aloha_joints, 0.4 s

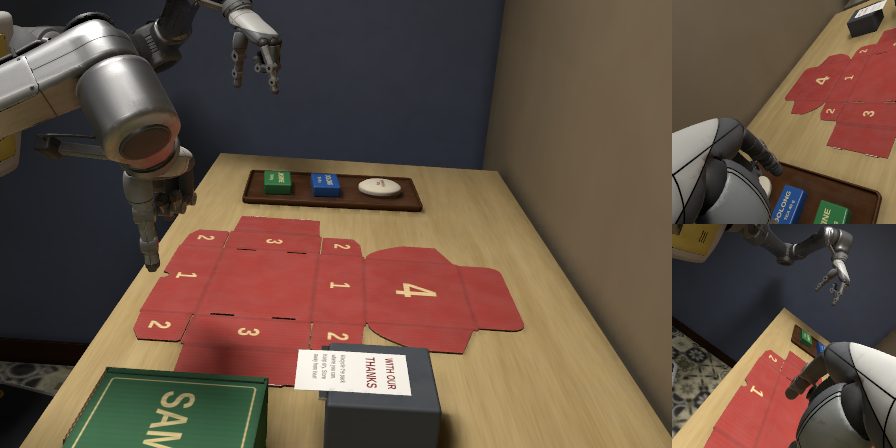R joints 63 62 -35 92 128 -89 -58, 605 -233 145, -5 20 -98, -26 94 20, 63, tips 10 -4 135, 16 103 136, 7 47 80, -10 43 71. L joints 5 84 30 135 93 -82 28, 463 406 218, 4 -4 -100, -94 33 -5, 62, tips 10 4 135, 16 -102 136, 7 -47 79, -11 -43 71. Torso joints 547. Base. Camera 1029 -963 473, -25 90 -35, 96 29 6
[0.081, 1.470, 0.522, 2.362, 1.624, -1.437, 0.495, 0.60, 0.010, 0.004, 0.135, 0.016, -0.102, 0.136, 0.007, -0.047, 0.079, -0.011, -0.043, 0.071, 1.091, 1.075, -0.612, 1.598, 2.226, -1.558, -1.005, 0.61, 0.010, -0.004, 0.135, 0.016, 0.103, 0.136, 0.007, 0.047, 0.080, -0.010, 0.043, 0.071, 0.547, 0.000, 0.000, 0.000]

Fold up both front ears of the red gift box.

[0.247, 1.447, 0.236, 2.434, 1.628, -1.248, 0.381, 0.52, 0.011, -0.002, 0.134, 0.016, -0.097, 0.136, 0.007, -0.047, 0.080, -0.011, -0.044, 0.072, 1.068, 1.070, -0.614, 1.604, 2.212, -1.545, -1.021, 0.52, 0.010, -0.001, 0.134, 0.016, 0.100, 0.136, 0.007, 0.047, 0.079, -0.012, 0.043, 0.071, 0.547, 0.000, 0.000, 0.000]
